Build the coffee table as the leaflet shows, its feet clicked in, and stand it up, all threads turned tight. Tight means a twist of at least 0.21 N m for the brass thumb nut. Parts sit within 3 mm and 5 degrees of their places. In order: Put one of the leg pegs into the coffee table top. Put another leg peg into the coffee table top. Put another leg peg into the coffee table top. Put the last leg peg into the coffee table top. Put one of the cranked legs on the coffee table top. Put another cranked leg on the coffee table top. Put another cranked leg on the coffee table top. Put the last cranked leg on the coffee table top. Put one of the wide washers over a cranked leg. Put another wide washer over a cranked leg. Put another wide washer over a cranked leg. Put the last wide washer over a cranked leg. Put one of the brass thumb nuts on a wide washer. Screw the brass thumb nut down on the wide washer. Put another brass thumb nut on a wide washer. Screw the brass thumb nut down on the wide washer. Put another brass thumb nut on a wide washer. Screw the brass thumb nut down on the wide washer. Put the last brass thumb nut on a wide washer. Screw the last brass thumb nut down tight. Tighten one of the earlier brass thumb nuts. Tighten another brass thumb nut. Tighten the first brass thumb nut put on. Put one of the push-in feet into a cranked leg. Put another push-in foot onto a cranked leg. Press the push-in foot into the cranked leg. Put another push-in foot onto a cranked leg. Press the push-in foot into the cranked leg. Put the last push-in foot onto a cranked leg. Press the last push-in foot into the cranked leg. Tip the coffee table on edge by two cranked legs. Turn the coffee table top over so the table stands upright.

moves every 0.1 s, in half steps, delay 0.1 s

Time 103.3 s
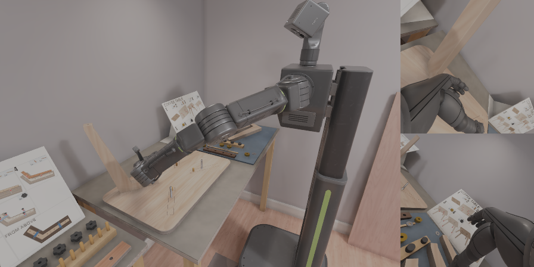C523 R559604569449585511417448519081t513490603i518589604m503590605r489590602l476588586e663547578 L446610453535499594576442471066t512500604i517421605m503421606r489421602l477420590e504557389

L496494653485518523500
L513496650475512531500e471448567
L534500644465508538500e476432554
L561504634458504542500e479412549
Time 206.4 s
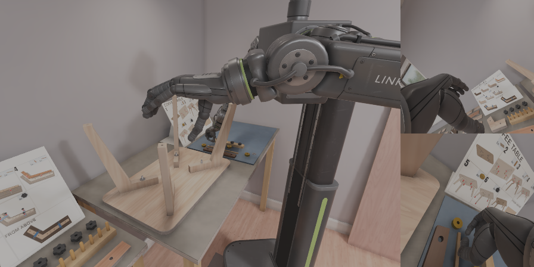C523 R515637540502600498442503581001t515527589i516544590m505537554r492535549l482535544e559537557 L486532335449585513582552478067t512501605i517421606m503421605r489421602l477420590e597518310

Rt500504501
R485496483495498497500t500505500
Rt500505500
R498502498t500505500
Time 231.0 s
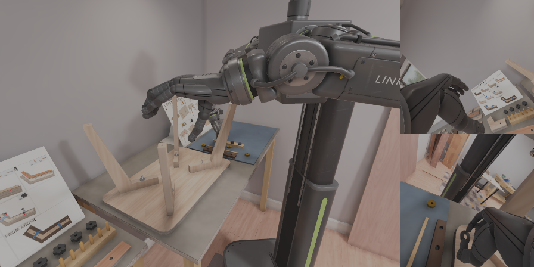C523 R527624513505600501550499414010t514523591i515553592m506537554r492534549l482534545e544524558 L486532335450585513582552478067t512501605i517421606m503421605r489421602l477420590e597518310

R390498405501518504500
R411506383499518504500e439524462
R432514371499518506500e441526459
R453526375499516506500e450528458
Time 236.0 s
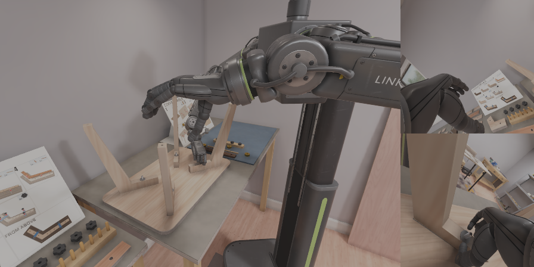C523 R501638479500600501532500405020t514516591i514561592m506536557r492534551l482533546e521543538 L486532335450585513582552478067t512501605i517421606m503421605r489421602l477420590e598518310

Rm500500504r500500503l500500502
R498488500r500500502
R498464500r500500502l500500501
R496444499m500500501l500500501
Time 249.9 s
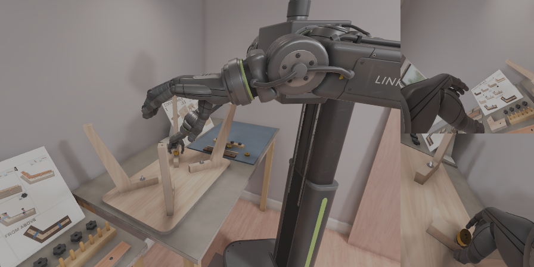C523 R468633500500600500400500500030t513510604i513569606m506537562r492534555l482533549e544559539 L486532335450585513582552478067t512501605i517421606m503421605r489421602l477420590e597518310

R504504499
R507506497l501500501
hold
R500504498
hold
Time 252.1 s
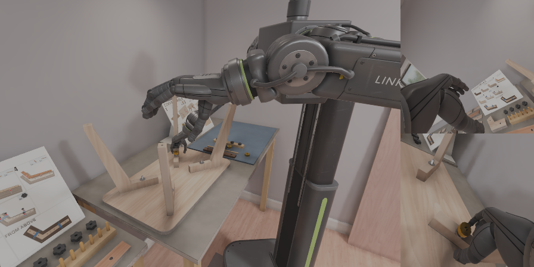C523 R472633502500600500400500500031t513510604i513571606m506537562r492534555l482533550e547558541 L486532335450585513582552478067t512501605i517421606m503421605r489421602l477420590e597518310

R509504508
R510504508i500495499
R512504509
R513504505i500493499
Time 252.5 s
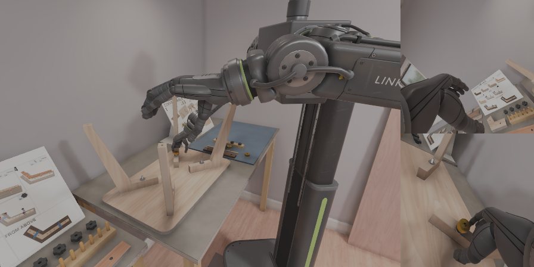C523 R473633503500600500400500500032t513510604i513572605m506537562r492534555l482533550e548557542 L486532335450585513582552478067t512501605i517421606m503421605r489421602l477420590e598518310

R512502501i500493500
R513502499i501493500
R513502497
R513504495i501494500
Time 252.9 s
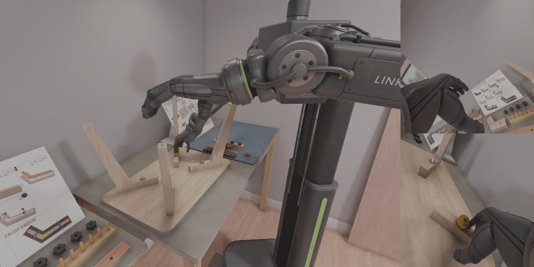C523 R476633504500600500400500501031t513510604i512569605m506537562r492534555l482533550e550557544 L486532335450585513582552478067t512501605i517421606m503421605r489421602l477420590e598518310

R512504492i501495501
R511504488
R511502488
R509504486i502497500
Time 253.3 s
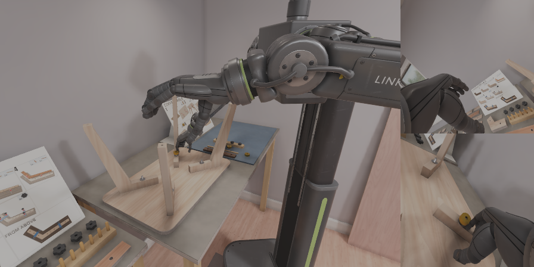C523 R478633503500600500400500501029t513510604i512566606m506537562r492534555l482533550e552557544 L486532335450585513582552478067t512501605i517421606m503421605r489421602l477420590e597518310

R507504485i502499500
R504504482
R502504482i502501500
R500504480i502503500
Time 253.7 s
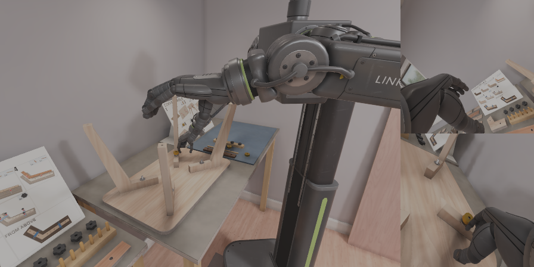C523 R480633502500600500400500501028t513510604i512564605m506537562r492534555l482533550e552557544 L487532335449585513582552478067t512501605i517421606m503421605r489421602l477420590e597518310

R498504481
R496506483i501505500
R492506482i501506500
R492506482i500507500
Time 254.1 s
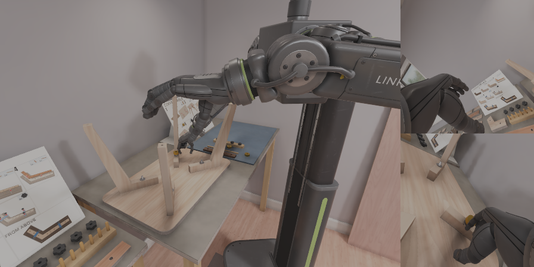C523 R480633499500600500400500501028t513510604i513564605m506537562r492534555l482533550e552558543 L487532335449585513582552478067t512501605i517421606m503421605r489421602l477420590e597518310

R489506483
R486506487i500508500e496490507
R482504490
R482504490i500508500
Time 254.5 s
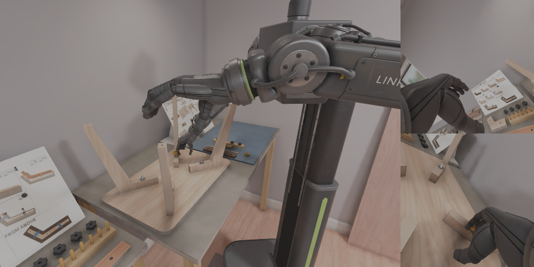C523 R479633497500600500400500500029t513510604i514566605m506537562r492534555l482533550e551559542 L487532334449585513582552478067t512501605i517421606m503421605r489421602l477420590e597518310

R481504492i499508500
R480504496i498508500
R482504500i498507500
R481504502
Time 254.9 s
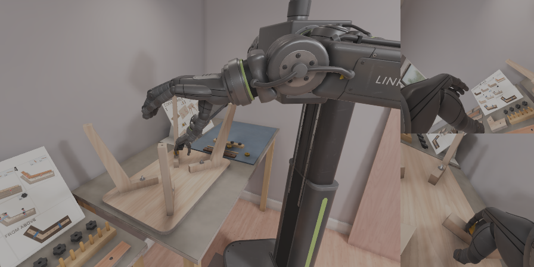C523 R477633495500600500400500500031t513510604i514570606m506537562r492534555l482533550e549560540 L486532334450585513582552478067t512501605i517421606m503421605r489421602l477420590e597518310

R481504502i498505500
R483504504
R484504507i497502499
R486504509
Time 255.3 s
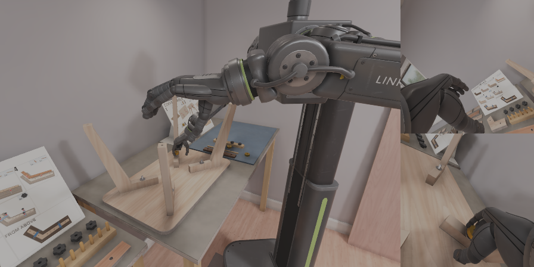C523 R474633496500600500400500500032t513510604i513573606m506537562r492534555l482533550e547560540 L486532335450585513582552478067t512501605i517421606m503421605r489421602l477420590e597518310

R485502511i498499499
R487502512i498498500
R491502514i499497500
R493504515i499496500
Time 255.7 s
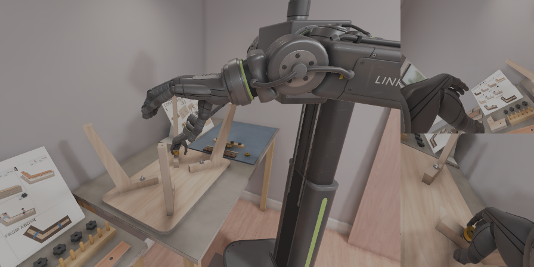C523 R472633497500600500400500500032t513510604i512573605m506537562r492534555l482533550e547560540 L486532335450585513582552478067t512501605i517421606m503421605r489421602l477420590e597518310

R495504515i499496500
R497504516i499495500
R501504515i500495500
R503504513i500494500
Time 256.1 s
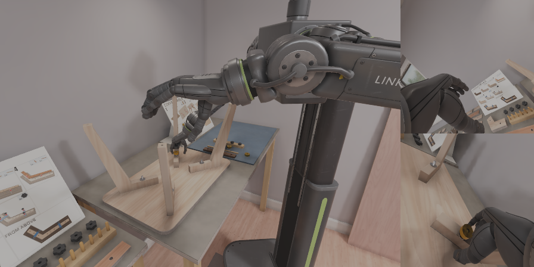C523 R472633500500600500400500500032t513510604i511572605m506537562r492534555l482533550e547559541 L486532335450585513582552478067t512501605i517421606m503421605r489421602l477420590e597518310

R506502511i500494500
R506502511i501493500
R508504510i501492500
R510504508
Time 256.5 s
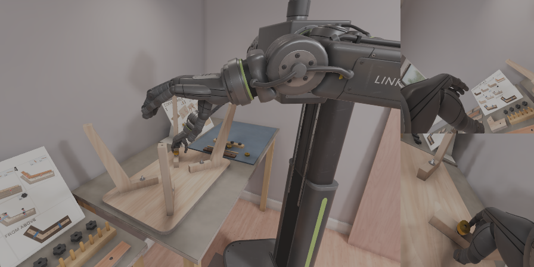C523 R473633502500600500400500500032t513510604i512571605m506537562r492534555l482533550e547558542 L486532335450585513582552478067t512501605i517421606m503421605r489421602l477420590e598518310

R511504504i501492500
R512504503
R512502501i501493500
R513502499
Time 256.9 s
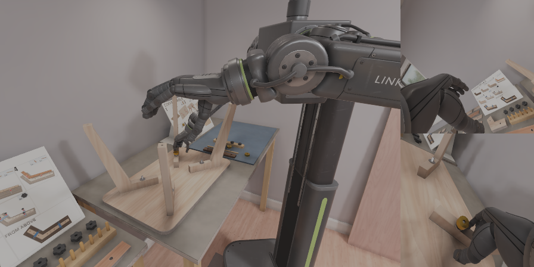C523 R475633504500600500400500501030t513510604i512568605m506537562r492534555l482533550e549557543 L486532335450585513582552478067t512501605i517421606m503421605r489421602l477420590e598518310

R513502497
R514504493
R512504490i502497499
R511504488
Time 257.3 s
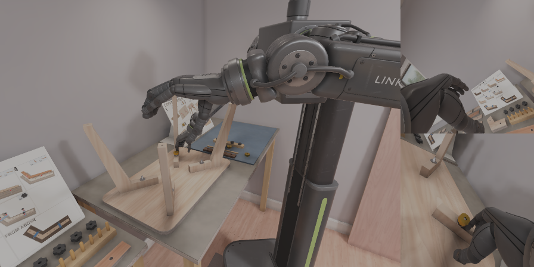C523 R478633504500600500400500501028t513510604i512565605m506537562r492534555l482533550e551556544 L486532335450585513582552478067t512501605i517421606m503421605r489421602l477420590e597518310

R511504488i502499500
R507504485i501501500
R506504483i501502501
R502504482i501503501
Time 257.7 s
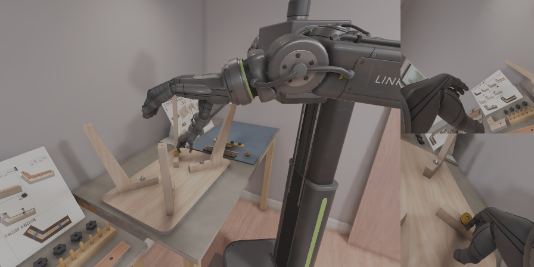C523 R479633503500600500400500501028t513510604i513564605m506537562r492534555l482533550e552557544 L486532335450585513582552478067t512501605i517421606m503421605r489421602l477420590e597518310

R502504482
R500504482i501504500
R496504481i501505500
R494504480
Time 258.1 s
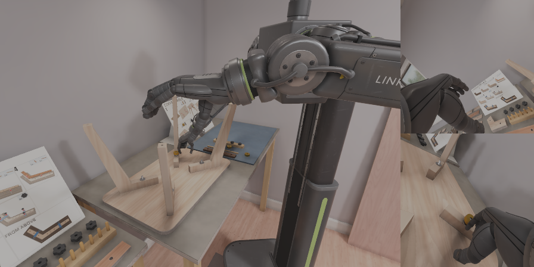C523 R480633500500600500400500501028t513510604i513565605m506537562r492534555l482533550e552558543 L487532335450585513582552478067t512501605i517421606m503421605r489421602l477420590e597518310

R492504482i501506500
R490504481i501507500
R487504485i500507500
R484504488i500507500
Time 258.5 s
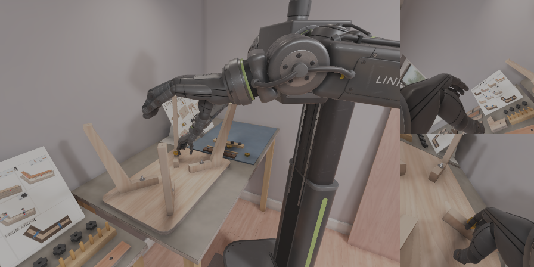C523 R480633497500600500400500501029t513510604i514566605m506537562r492534555l482533550e551559542 L487532335450585513582552478067t512501605i517421606m503421605r489421602l477420590e597518310

R484504490i499508500
R481504492
R481504494i499508500
R480504498i498508499
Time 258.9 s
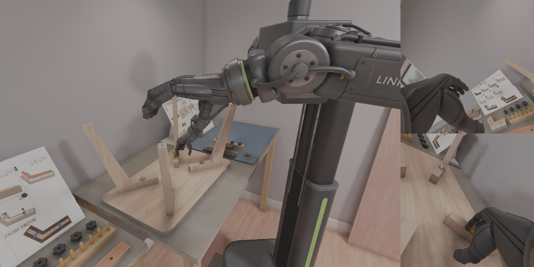C523 R478633496500600500400500500030t513510604i514568606m506537562r492534555l482533550e550560541 L487532334450585513582552478067t512501605i517421606m503421605r489421602l477420590e597518310

R482502500
R481502502
R481502504
R482502506i498503500
